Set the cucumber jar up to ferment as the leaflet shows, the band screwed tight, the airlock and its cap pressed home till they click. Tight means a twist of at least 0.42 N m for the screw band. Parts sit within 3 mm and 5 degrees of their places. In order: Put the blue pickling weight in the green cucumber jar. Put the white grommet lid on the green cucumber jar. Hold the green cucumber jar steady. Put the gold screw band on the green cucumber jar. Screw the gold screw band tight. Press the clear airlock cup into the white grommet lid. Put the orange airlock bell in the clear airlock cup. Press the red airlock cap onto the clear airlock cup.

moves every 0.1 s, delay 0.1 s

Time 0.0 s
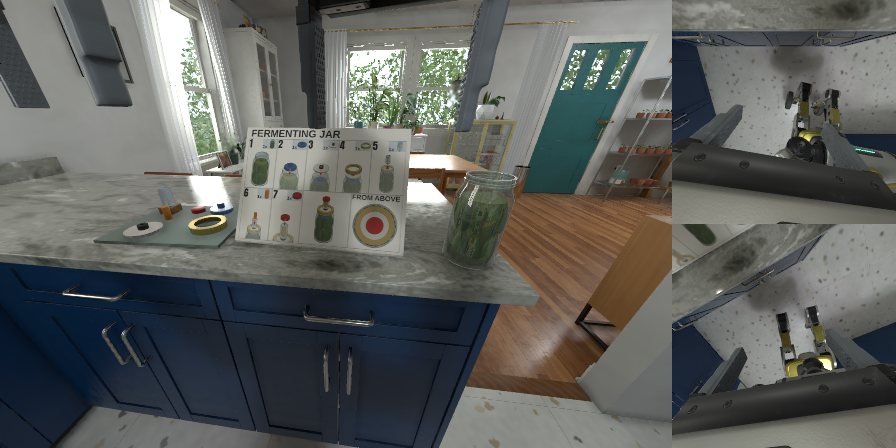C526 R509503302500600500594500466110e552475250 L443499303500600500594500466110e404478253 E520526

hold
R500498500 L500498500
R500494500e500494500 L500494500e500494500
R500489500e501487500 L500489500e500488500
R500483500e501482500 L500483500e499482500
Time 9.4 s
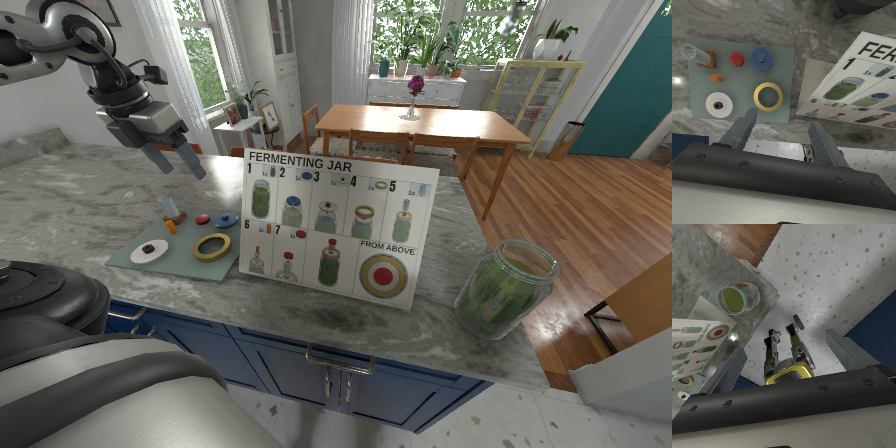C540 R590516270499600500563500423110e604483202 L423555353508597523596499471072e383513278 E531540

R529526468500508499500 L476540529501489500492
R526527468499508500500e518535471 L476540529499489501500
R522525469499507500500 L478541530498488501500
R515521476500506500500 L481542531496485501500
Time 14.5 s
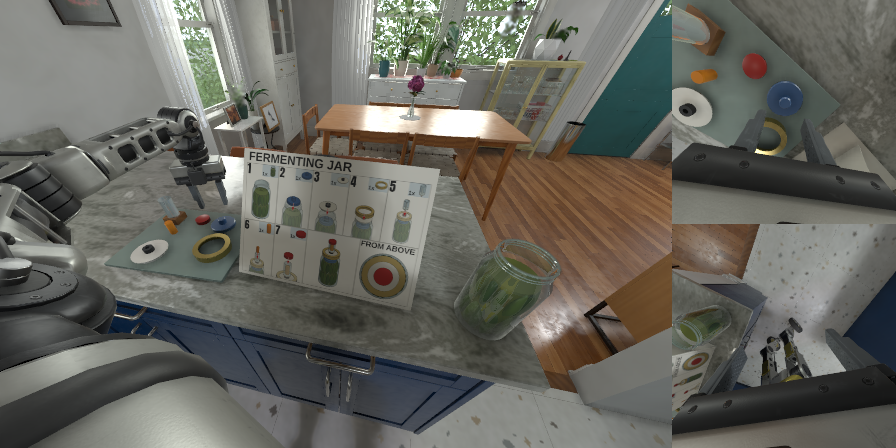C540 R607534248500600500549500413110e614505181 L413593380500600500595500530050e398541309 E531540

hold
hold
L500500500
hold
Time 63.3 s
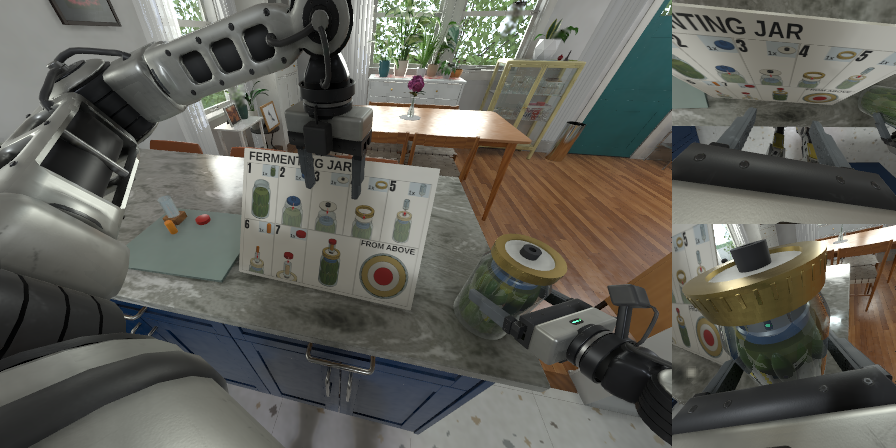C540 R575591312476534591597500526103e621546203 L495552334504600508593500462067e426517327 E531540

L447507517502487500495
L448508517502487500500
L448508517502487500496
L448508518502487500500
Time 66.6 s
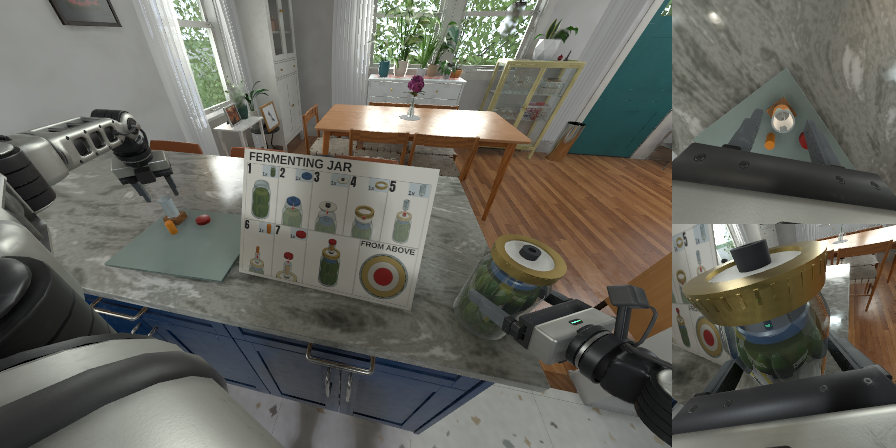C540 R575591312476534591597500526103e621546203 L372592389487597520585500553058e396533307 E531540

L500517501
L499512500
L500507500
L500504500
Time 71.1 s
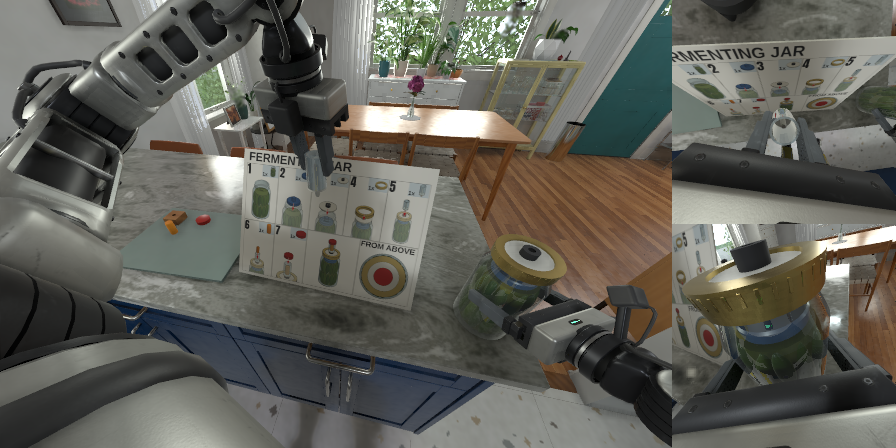C540 R575591312476534591597500526103e621546203 L494542335513597521585500447033e419521325 E531540

L551488485500514500500
L551489485500514499500
L552490485500513499500
L552490485500513499500
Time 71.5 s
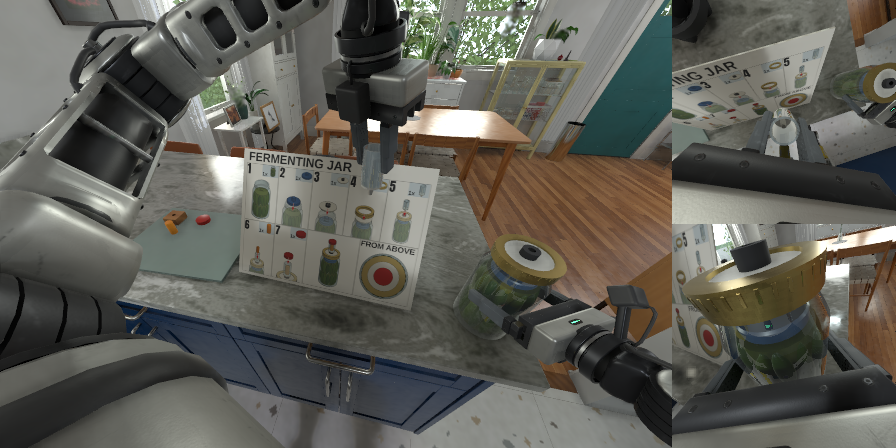C540 R575591312476534591597500525103e621546203 L514538329517597518573500432033e439512330 E531540

L552490485500512499500
L552492485500511500500
L552494485500511500500e548488490
L552495485501510499500
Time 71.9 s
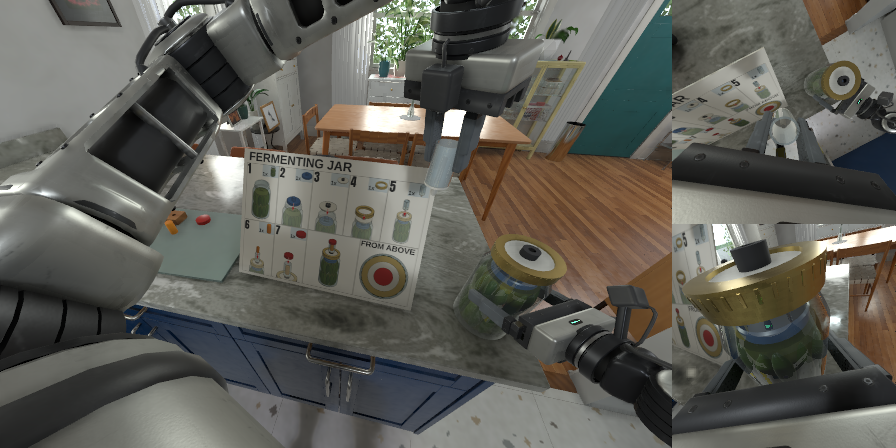C540 R575591312476534591597500525103e621546203 L540534322519597514558500419033e461508329 E531540

L552497485501510499500
L552502485500509499500
L551508485500508499500
L545517486500507499500
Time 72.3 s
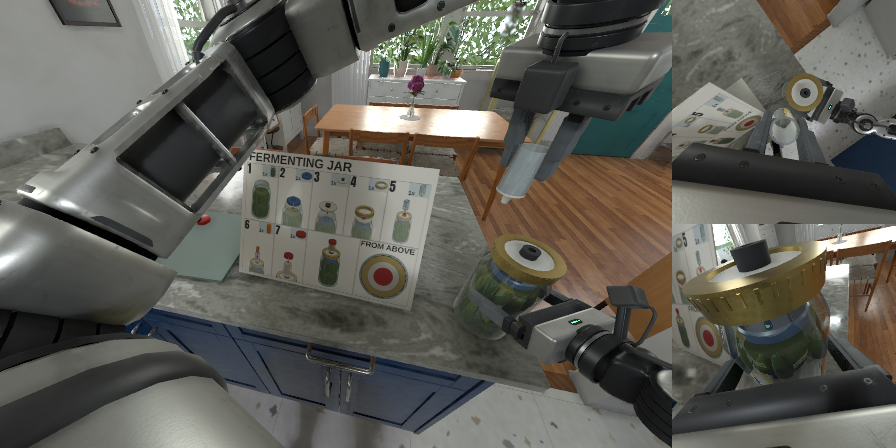C540 R575591312476534591597500525103e621546203 L562533315522597511546499411033e481505322 E531540

L537525488500506499500
L523526493501504499500
L510523497
L503514500500501500500
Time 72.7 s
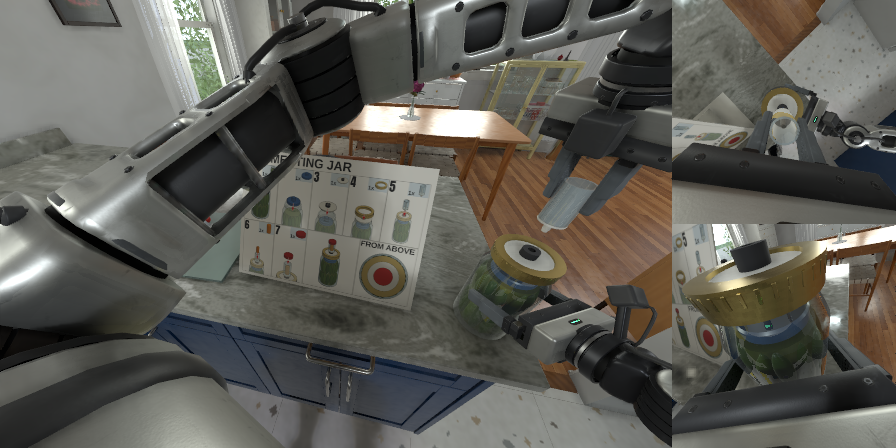C540 R575591312476534591597500525103e621546204 L576543310523597510539500408033e494509316 E531540

hold
hold
hold
hold
L500508500
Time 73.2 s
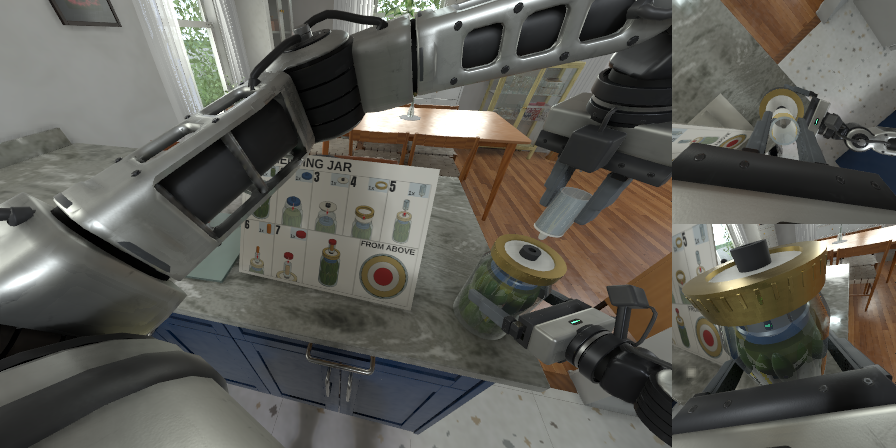C540 R575591312476534591597500525103e621546203 L576546310523597509538500408033e495511317 E531540

L501515500
L501514500
L500510500
L500507500
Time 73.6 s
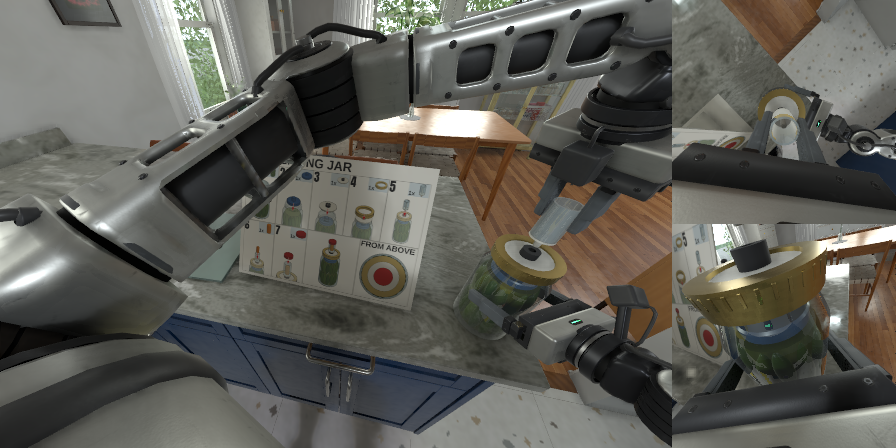C540 R575591312476534591597500525103e621546203 L576550310523597509538500408033e495513318 E531540

L500506500
L500507500
L500509500
L500510500
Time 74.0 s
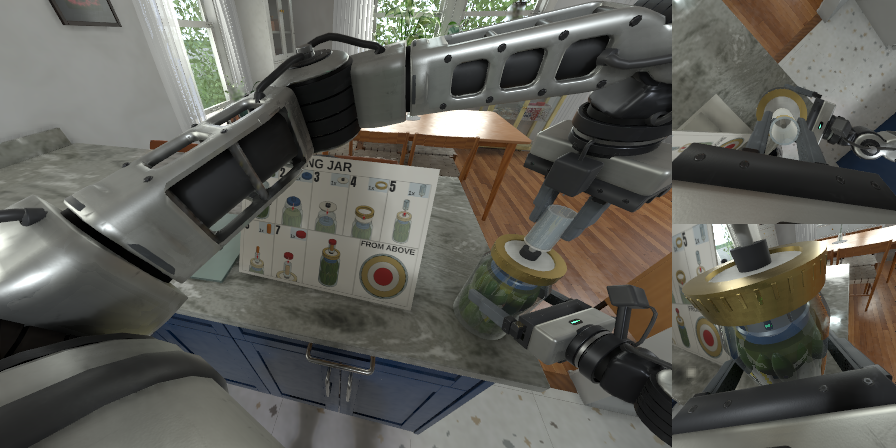C540 R575591312476534591597500526103e621546203 L576553310523597509538500408033e494515318 E531540

L500511500
L500510500
L500511500
L500512500500500500500
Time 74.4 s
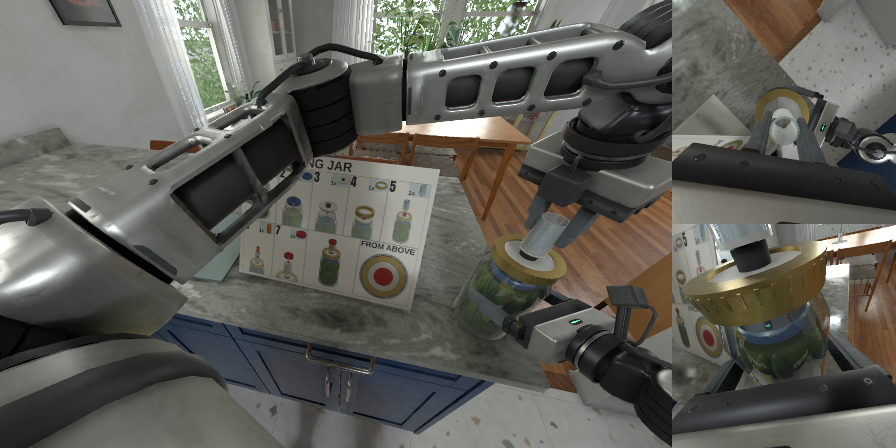C540 R575591312476534591597500526103e621546204 L577556310524597510538500408033e494516319 E531540

L500511500
L500507500
L500504500
L500500500
L500497500
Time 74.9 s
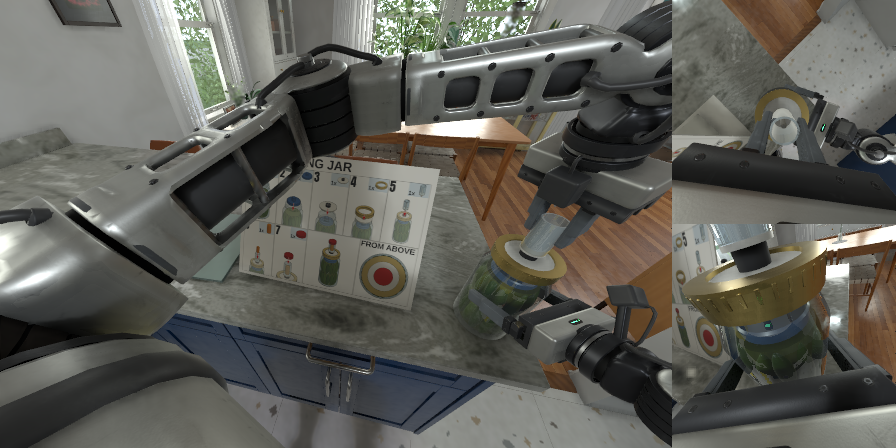C540 R575591312476534591597500525103e621546204 L577556310524597510538500408033e494516319 E531540

L500496500
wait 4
L500500500500500500500
hold
hold
hold
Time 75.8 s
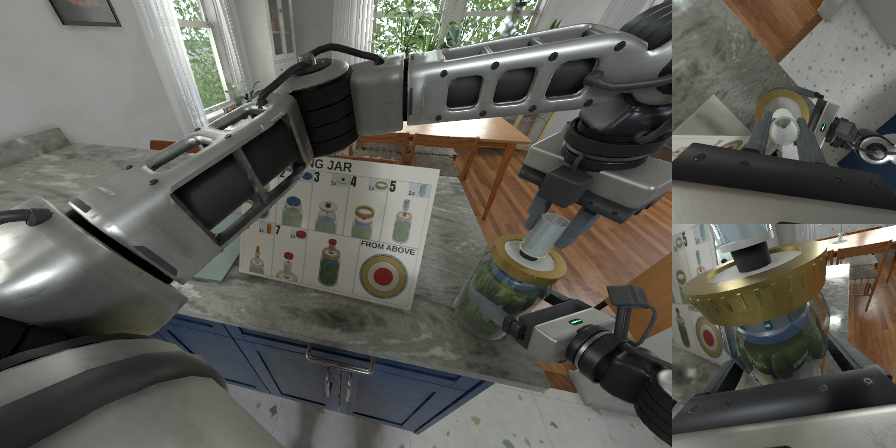C540 R575591312476534591597500526103e621546203 L577556310523597510538500408033e494516319 E531540

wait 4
L500500500500500500521
L500498500
L499496500
hold
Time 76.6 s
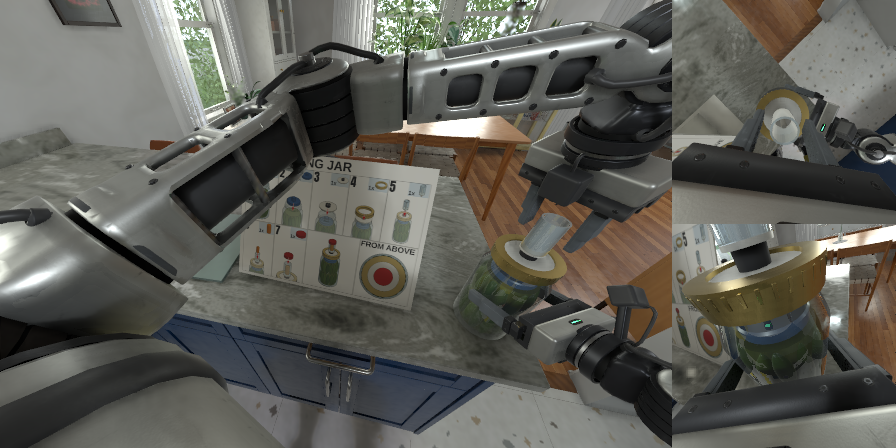C540 R575591312476534591597500526103e621546203 L577556310523597510538500408054e494516319 E531540

L500499500
hold
hold
L500498499
L500489499
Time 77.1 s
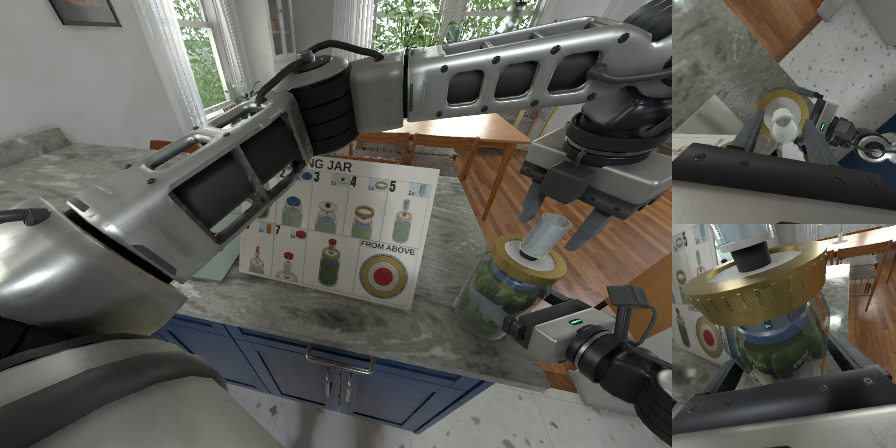C540 R575591312476534591597500526103e621546203 L576555310523597510538500408054e494516319 E531540

L499478500
L494470502500499500500
L486466504500497500500
L472468508500495500500
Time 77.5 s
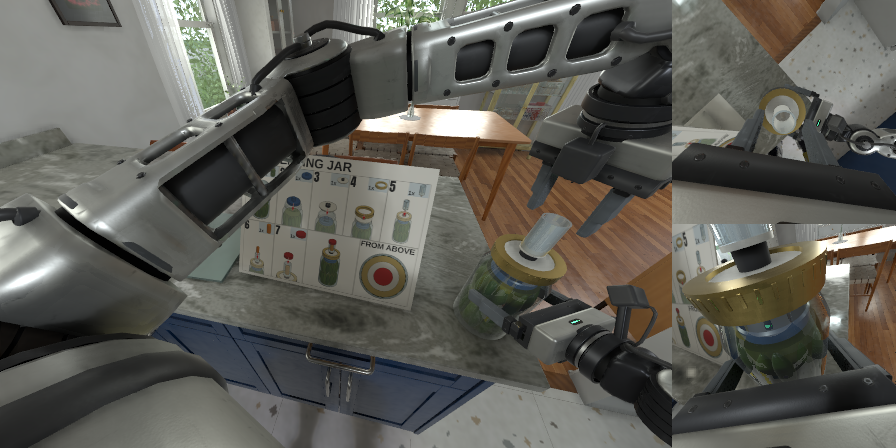C540 R575591312476534591597500526103e621546203 L576549310523597510538500408054e494511318 E531540

L459473510500493501500
L450482512499492501500
L447489512499491501500
L446496513499490501500
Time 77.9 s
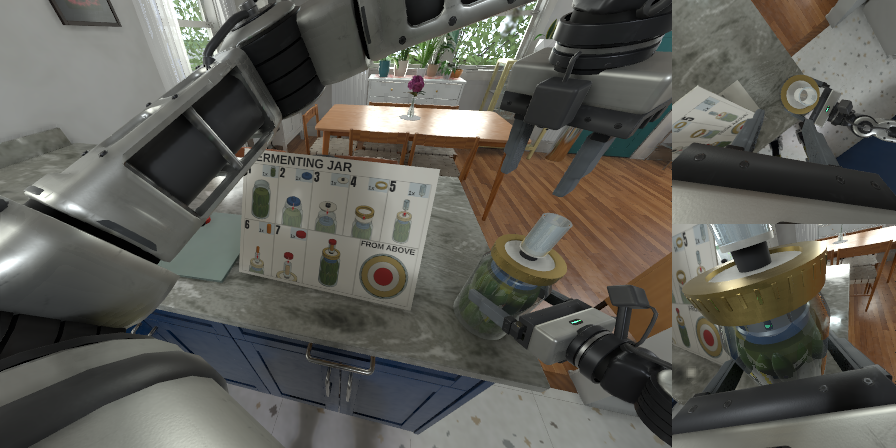C540 R575591312476534591597500526103e621546203 L562536314522597512546500411054e481506323 E531540

L446500513499489501500
L445504513499488502500e449499509
L445507513499488502497e447497504
L446509512499487501500e448502501
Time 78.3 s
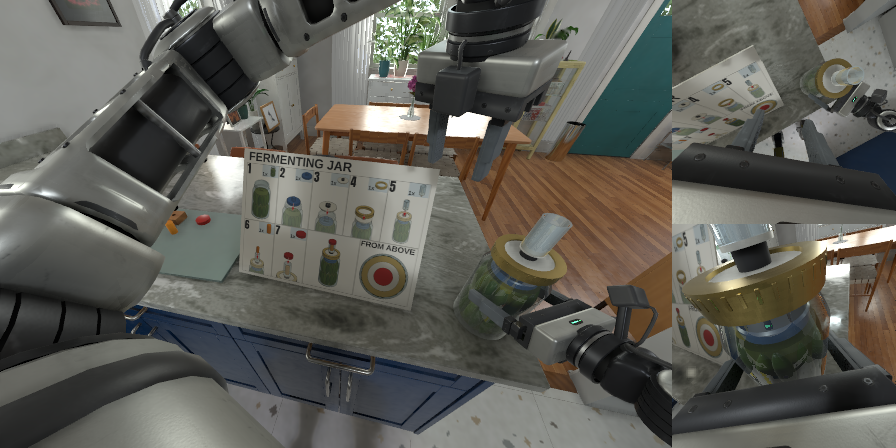C540 R575591312476534591597500526103e621546203 L536535320519597514561500421054e460506329 E531540

L446511513499486501500e450510500
L446511514499486502500e451512497
L446512513498486502497e452514494
L447513513498485501500e453515490
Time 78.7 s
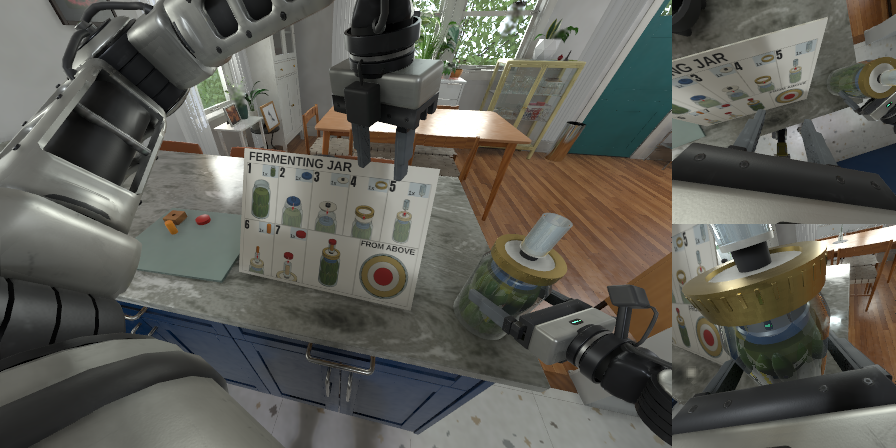C540 R575591312476534591597500526103e621546203 L513538326515598517575500434051e438509328 E531540

L447514514499484501500e455517487
L448514514499484502500e456517484
L448514514499485501500e457516479
L448514514499485501500
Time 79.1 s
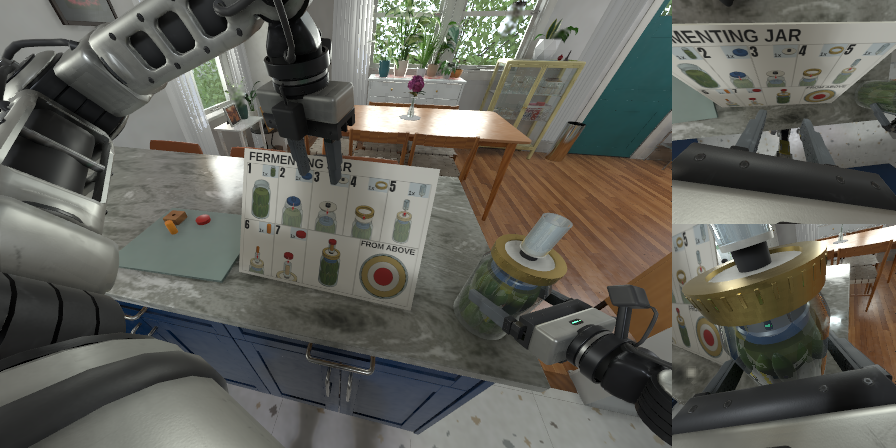C540 R575591312476534591597500526103e621546203 L490544332510598517589500454048e417517323 E531540

L448515514498484501497
L449515515498484501500
L449515516499484501500
L449515515499484501500
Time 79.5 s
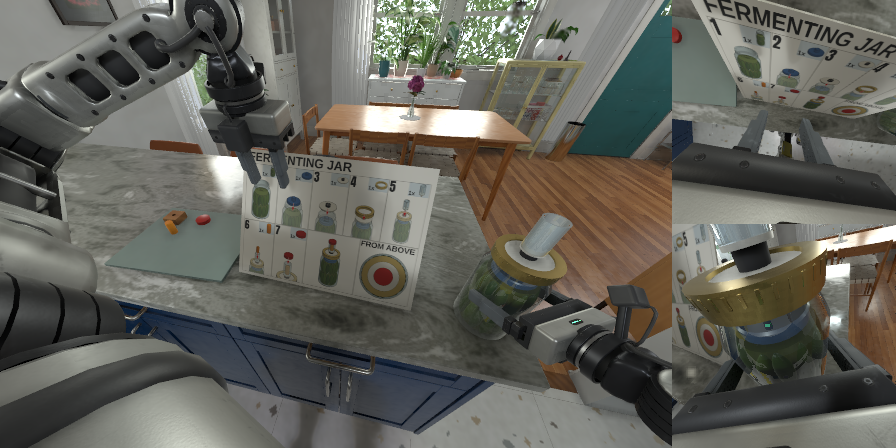C540 R575591312476534591597500526103e621546203 L467551338505598517597499476045e400525312 E531540

L449516515499484501500
L449515516499485500500
L450515517499485500500
L450515518499485500500
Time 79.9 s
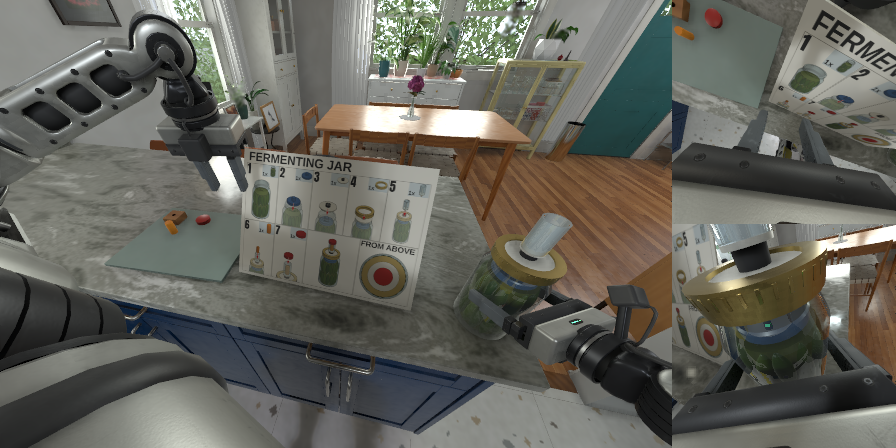C540 R575591312476534591597500526103e621546203 L445558345501599515600499499045e390531299 E531540

L450516518499486501500
L450516518499486501500e494507484
L451515519499486500500e495506489
L451515520500487500500e497504492
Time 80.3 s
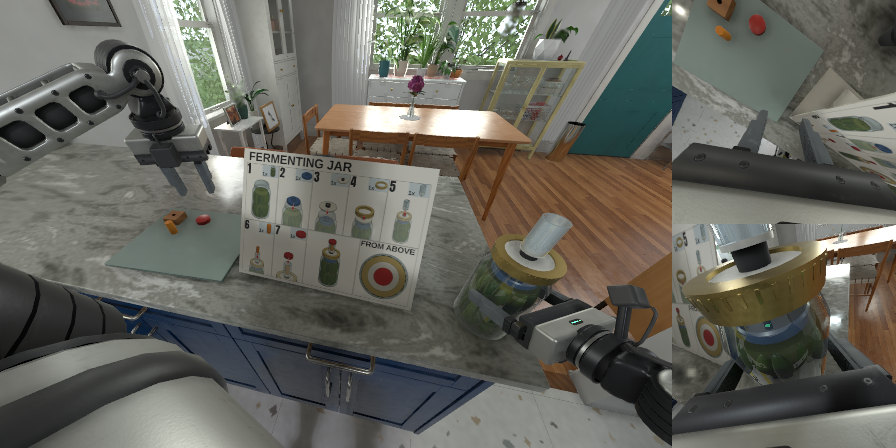C540 R575591312476534591597500526103e621546203 L423565353497599513598500521045e385534290 E531540

L452516520500488500500
L452516521500489500500
L453517522499489500500
L455519523500490500500
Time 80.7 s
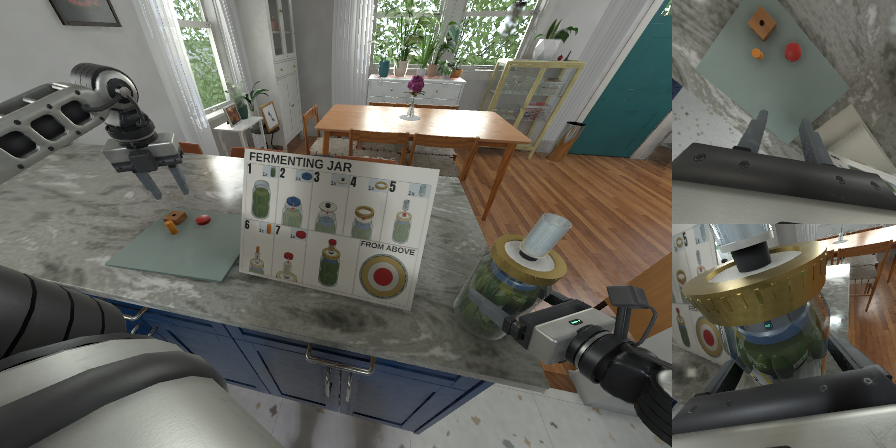C540 R575591312476534591597500526103e621546203 L402572361496599511592500539045e384535288 E531540

L457522523500491500500
L462527521500493500500
L469531519500494500500
L481530513501495501500
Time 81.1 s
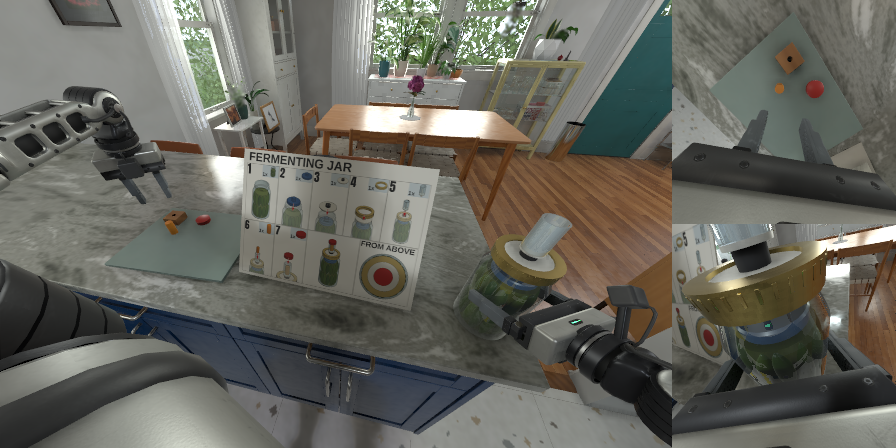C540 R575591312476534591597500526103e621546203 L383582370495599509586500551045e386533293 E531540

L492524507501497501500
L499513503
hold
hold
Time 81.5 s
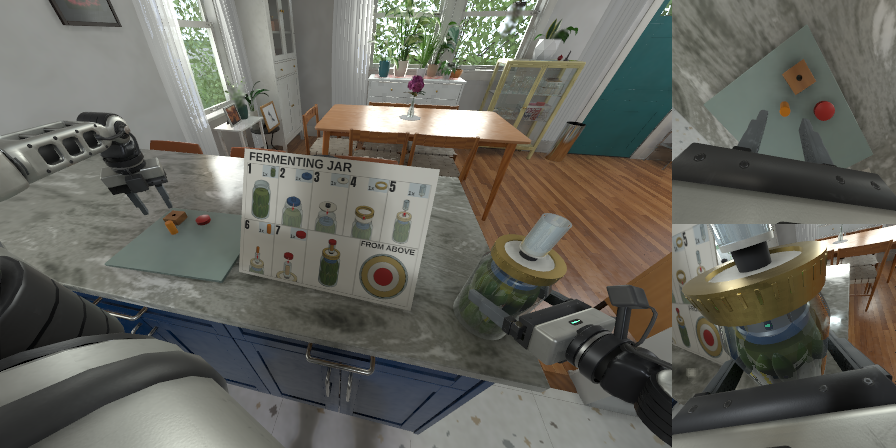C540 R575591312476534591597500526103e621546203 L377592374494599509583500555045e389533297 E531540

hold
L500500500
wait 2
L501509500
L502518500499500499500
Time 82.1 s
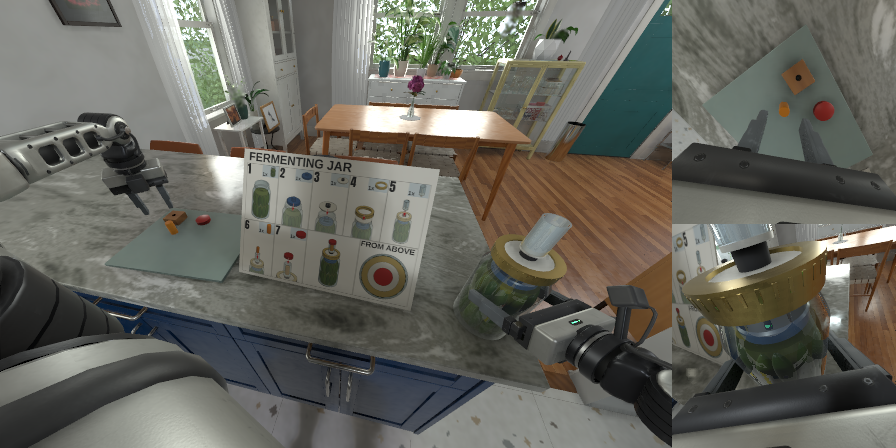C540 R575591312476534591597500526103e621546203 L377592374494599509583500555045e388533297 E531540

L502522501
L501522500
L500518500
L499512500
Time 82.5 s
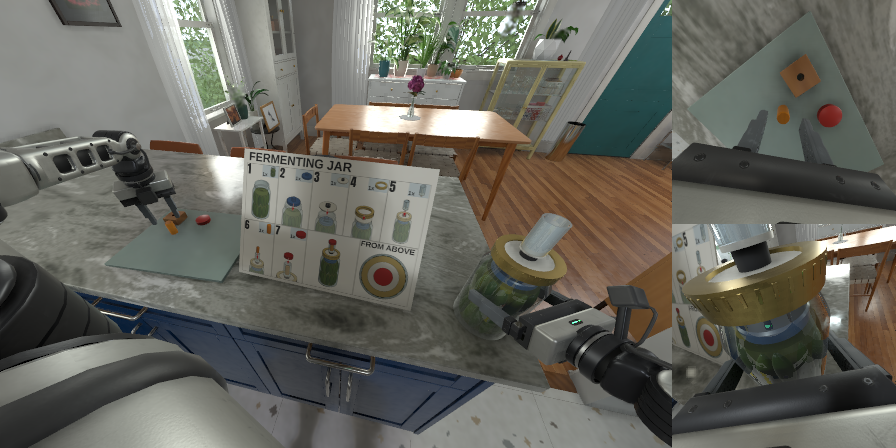C540 R575591312476534591597500526103e621546203 L378601374495600508583500555045e389533299 E531540

L500507500
L500504500
hold
hold
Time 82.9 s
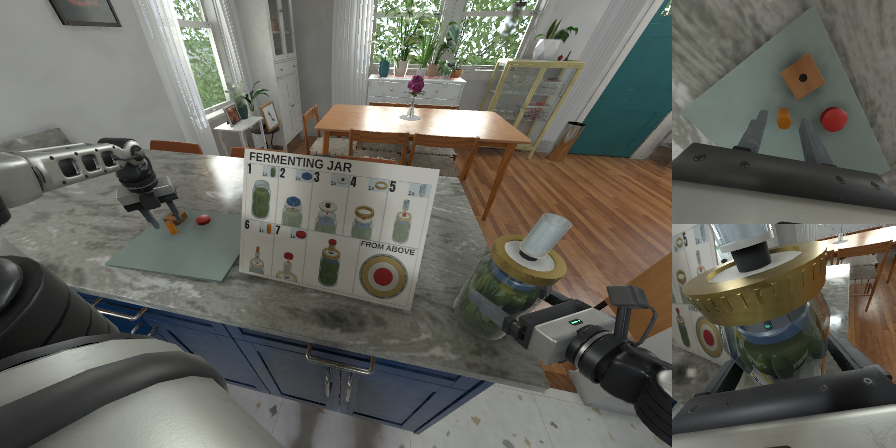C540 R575591312476534591597500526103e621546203 L378604374495600508583500555045e390534299 E531540

L500500500500500500460
L500500500500500500460
L500500500500500500473
hold
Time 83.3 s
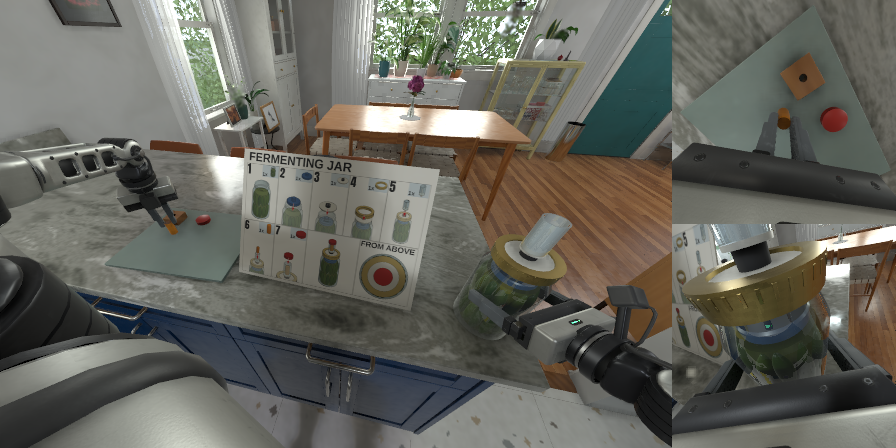C540 R575591312476534591597500526103e621546203 L378604374495600508583500555018e390534299 E531540

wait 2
L504489499500501500500
L509477497500502500500
L518469493500504500500
L529466489500506500500e492502484
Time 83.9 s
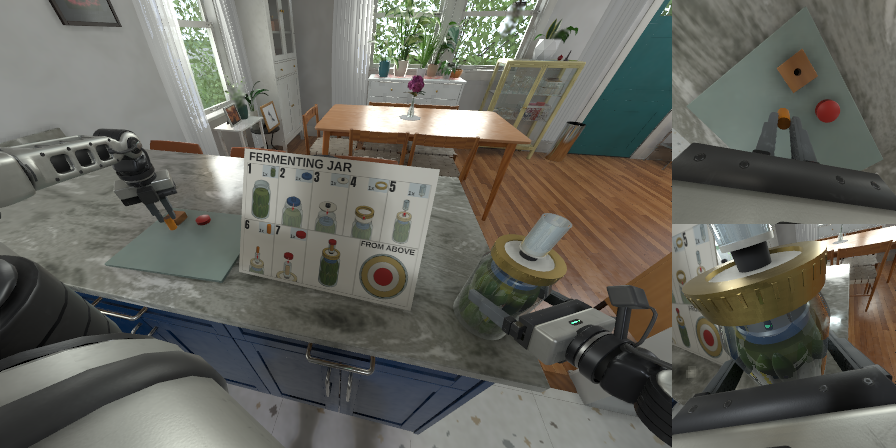C540 R575591312476534591597500526103e621546203 L381598373495599509585500553018e389533298 E531540

L537466486500507500500e494503486
L540469485499508500500e496504489
L542472485499509500500
L544474485499510500500
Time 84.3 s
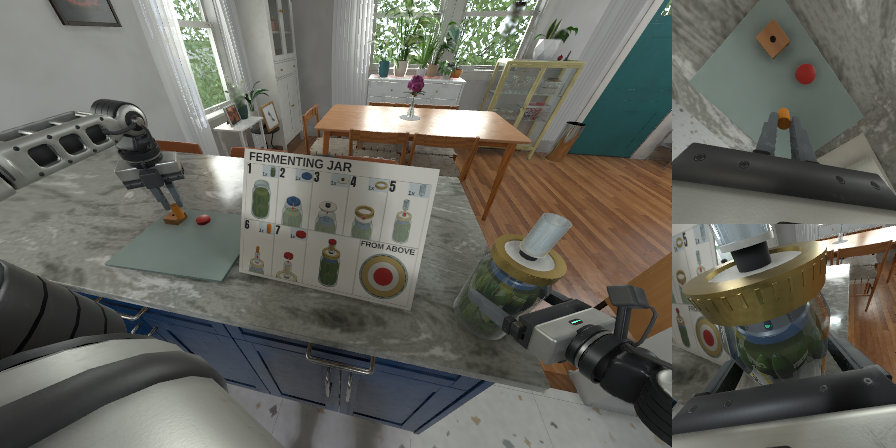C540 R575591312476534591597500526103e621546203 L397583367495599510590500543018e385534291 E531540

L545475485499510499500
L545476484499511499500
L546476484499512499500
L547477485499513500500
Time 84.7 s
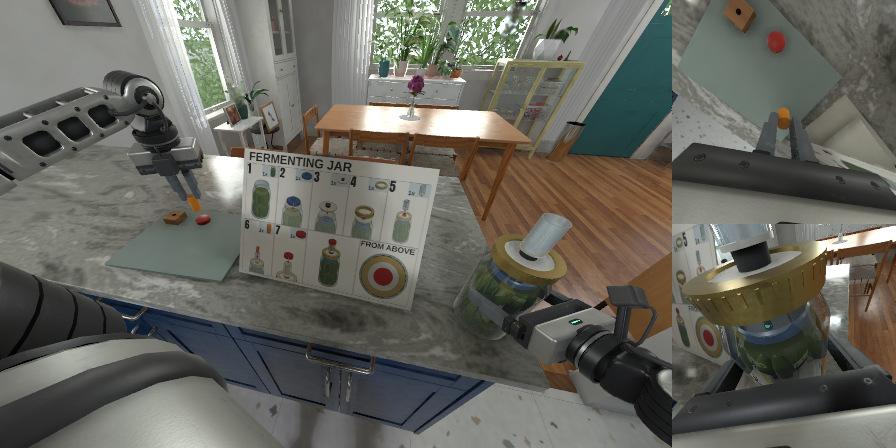C540 R575591312476534591597500526103e621546203 L416572360497599510596500528018e386534292 E531540

L547478485499513500500
L547479484500514499500
L548479484500514499500
L548480485499514500500
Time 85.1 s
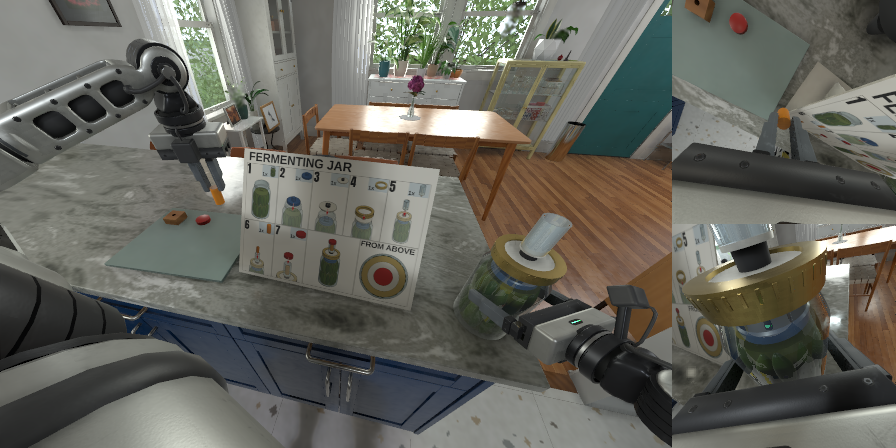C540 R575591312476534591597500526103e621546203 L436562354499599511600500509018e389532298 E531540

L548481485499515500500
L547481485500515499500
L547481484500515499500e523484523
L548481484499515500500e525482524
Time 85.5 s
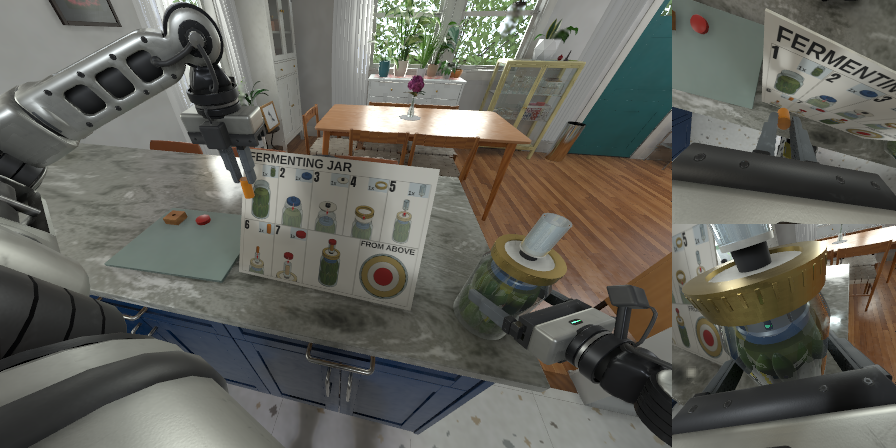C540 R575591312476534591597500526103e621546203 L457554347502599510599500486018e397528308 E531540

L548482485500515500500
L548484485500515500500
L548483485500515499500
L549483485499515499500
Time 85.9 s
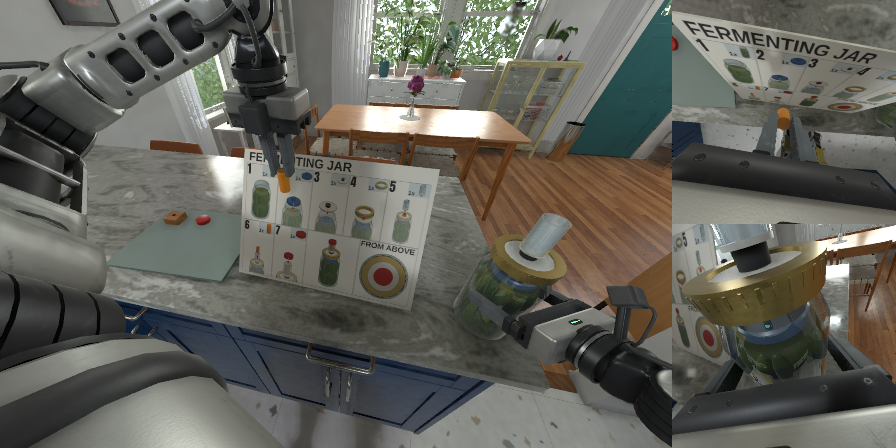C540 R575591312476534591597500525103e621546203 L475547341503600510594500467018e409521319 E531540

L549484484499515500500e539477515
L549485484500515500500e539473510
L549485485501515499500e541477508
L549486485500515499500e544482507
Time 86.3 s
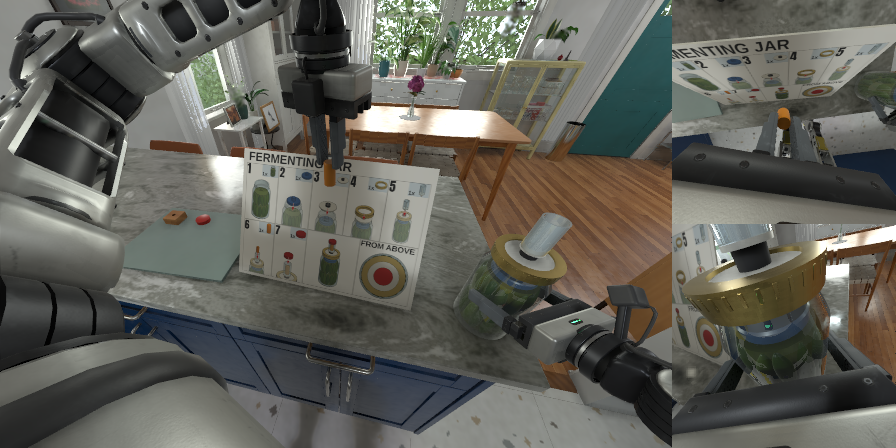C540 R575591312476534591597500525103e621546204 L499539333505600508583500444018e427511326 E531540

L549487485500514500500e544478502
L550487484500513500500e544478498
L550488484500513499500e546483496
L550489485500513499500
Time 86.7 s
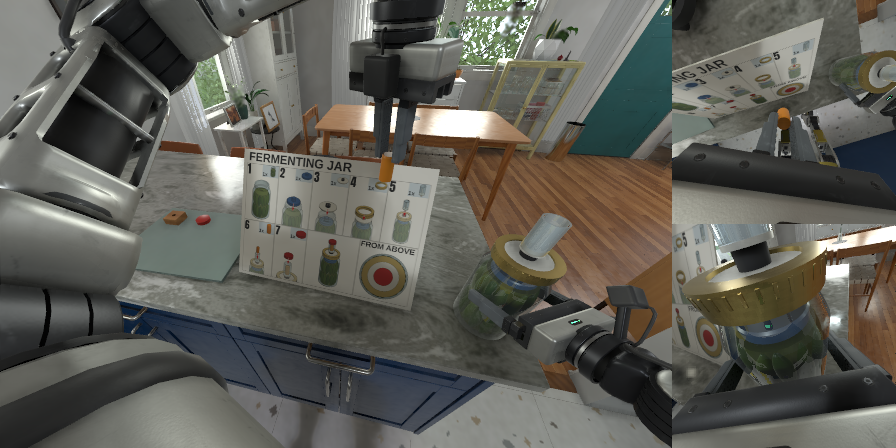C540 R575591312476534591597500525103e621546204 L521533326506600506569500428018e446502327 E531540

L550490485500512499500
L550492485500511500500
L550493485500511500500
L551495484500510499500
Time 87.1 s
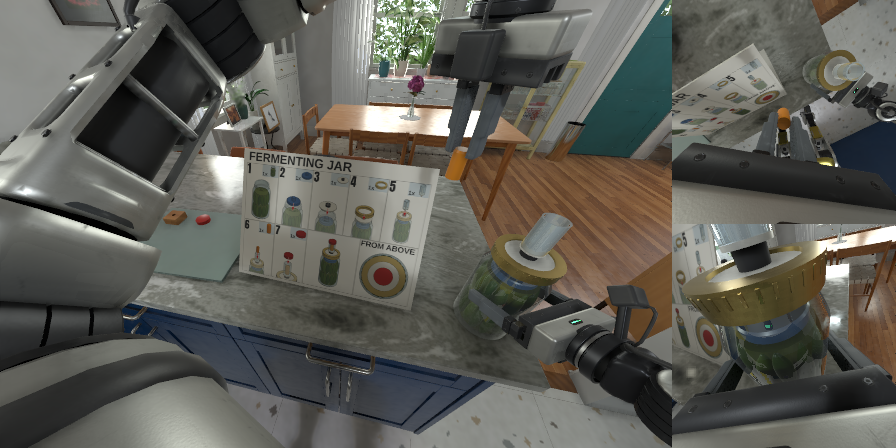C540 R575591312476534591597500525103e621546203 L543529320507600505556500417018e468498323 E531540

L551498484501509499500
L550501485501508499500
L547508487500507499500
L542515488500506499500
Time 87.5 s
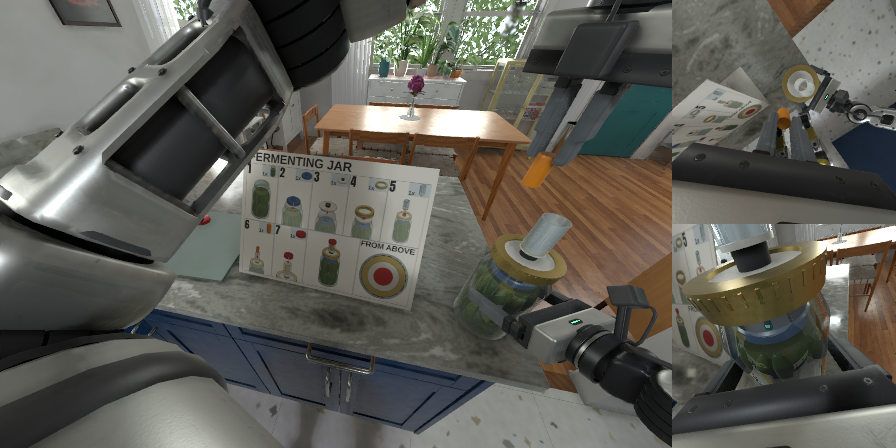C540 R575591312476534591597500525103e621546204 L565529313508600503544499410018e490497314 E531540

L528519493501505499500
L514519497
L505512500500501499500
hold
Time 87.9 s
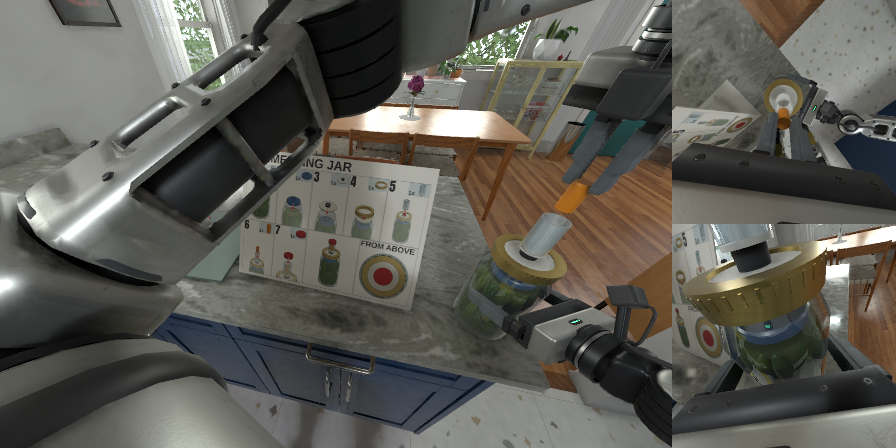C540 R575591312476534591597500525103e621546203 L575536310509600503538500408018e501502307 E531540

hold
hold
hold
L501506501
L502512501
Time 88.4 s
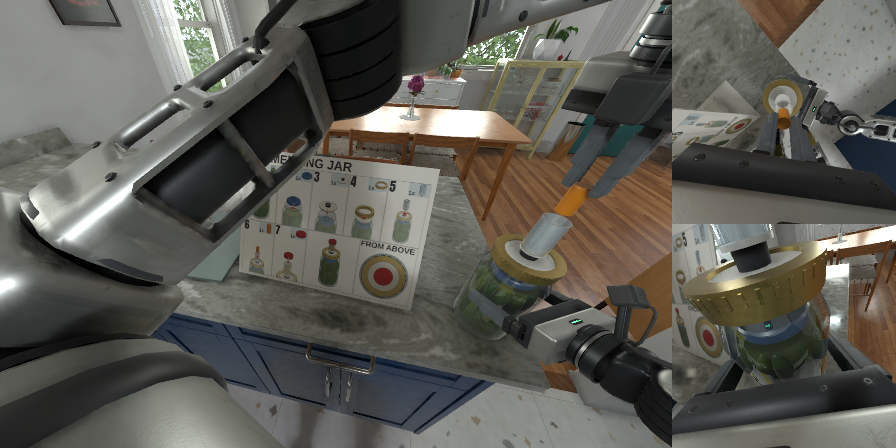C540 R575591312476534591597500525103e621546203 L576537310509600503538499408018e501502307 E531540

L501513500500500501500
L500511500
L500512500
L500514500e497502504
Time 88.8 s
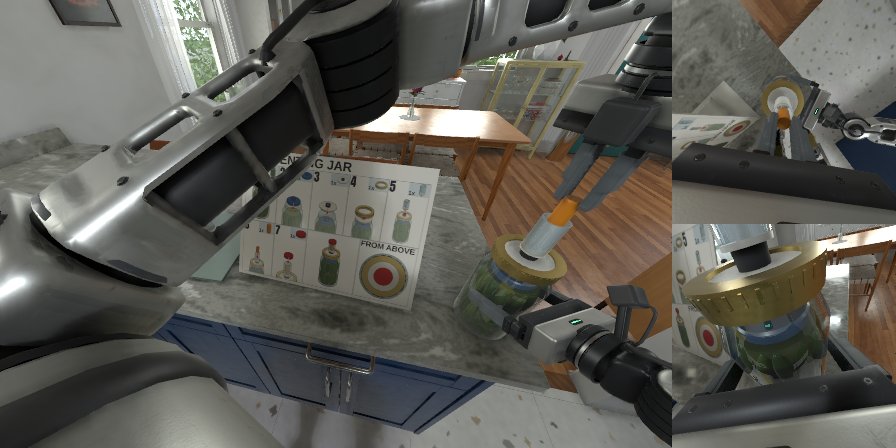C540 R575591312476534591597500525103e621546203 L576542310509600503538500408018e501504308 E531540

L500514500
L500510500
L499507500
L500503500500500500515
